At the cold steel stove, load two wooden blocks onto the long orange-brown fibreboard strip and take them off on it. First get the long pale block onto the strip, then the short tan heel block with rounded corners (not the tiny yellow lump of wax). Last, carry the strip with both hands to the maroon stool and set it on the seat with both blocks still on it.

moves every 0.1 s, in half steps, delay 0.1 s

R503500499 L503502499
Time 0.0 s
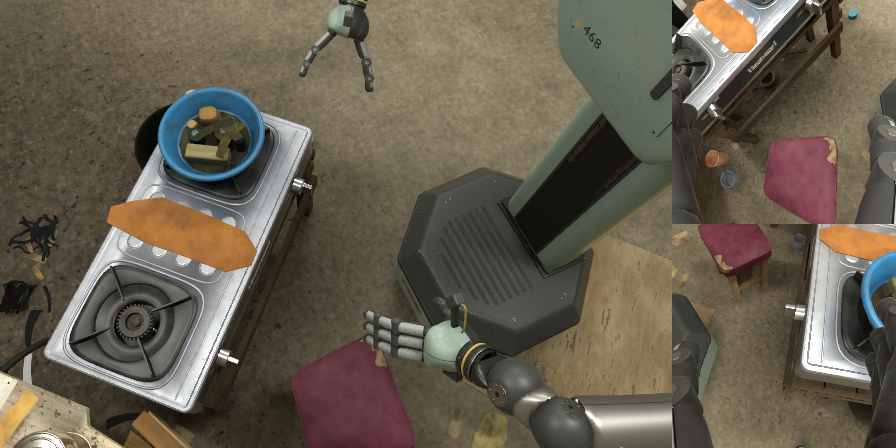C569 R504746433478559422403484516126t500425645i523574647m500574647r477574647e590673488 L531728298448564556586538535126t500576645i523426647m500426647r477426647e644685254

Ri500503499r500503499
Ri500511495r500511495
Ri500517491r500517491
Ri500521487r500521487
Ri500516489r500516489
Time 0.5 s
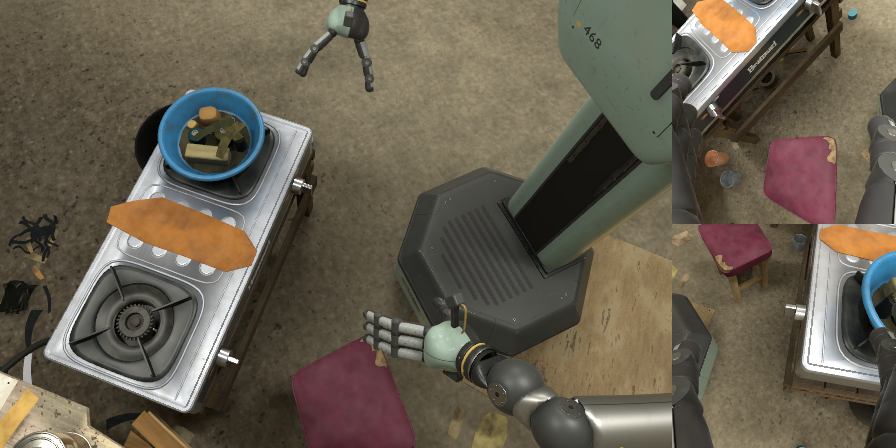C569 R504746433478559422403484516126t500425645i523586641m500574647r477586641e590673488 L532728298448565556586538535126t500576645i523426647m500426647r477426647e644685254

Ri500511492r500511492
Ri500507495r500507495
hold
Ri500502498r500502498
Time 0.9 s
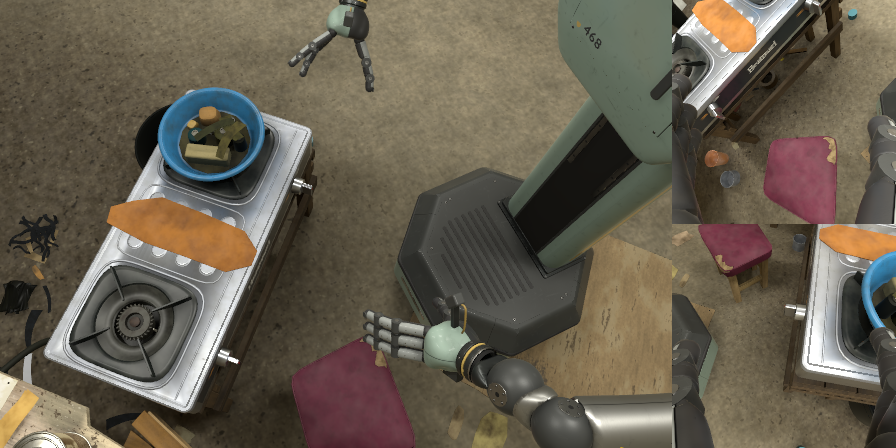C569 R504746433478559422403484516126t500424645i523601630m500574647r477601630e590673488 L532728298448565556586538535126t500576645i523426647m500426647r477426647e644685254

R489500499503504503500t500504500m500496500
R472502498506508507500t500507500m500493500
R449502496510514511500t500510500m500490500
R425504496515522516500t500511500m500490500
